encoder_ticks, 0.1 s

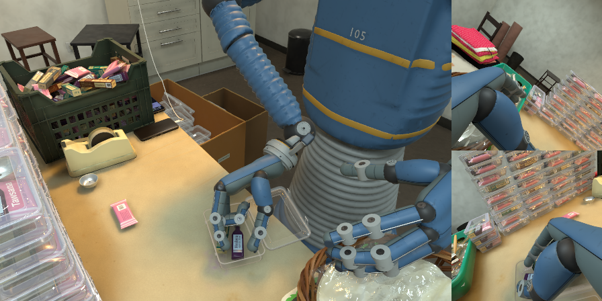R joints 85 -6 52 89 19 73 8, 704 205 50, 48 61 -64, 78 -62 0, 19, tips 25 43 197, 28 106 200, 11 70 112, -18 65 104. L joints 143 45 -18 131 -53 55 60, 603 377 262, 50 -77 -40, -83 -56 4, 154, tips 26 17 196, 37 -167 199, 7 -168 200, -22 -169 194. Torso joints 253. Camera 1022 617 703, -45 -66 -60, -82 57 0
3010,1985,2640,3063,2266,2880,2136,19,25,43,197,28,106,200,11,70,112,-18,65,104,3670,2565,1840,3541,1445,2677,2731,154,26,17,196,37,-167,199,7,-168,200,-22,-169,194,253

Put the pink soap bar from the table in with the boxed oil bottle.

3040,1998,2651,3093,2282,2880,2126,19,26,42,198,28,106,200,10,69,117,-18,65,105,3670,2565,1840,3541,1445,2678,2731,154,26,17,196,37,-167,199,7,-168,200,-22,-169,194,253
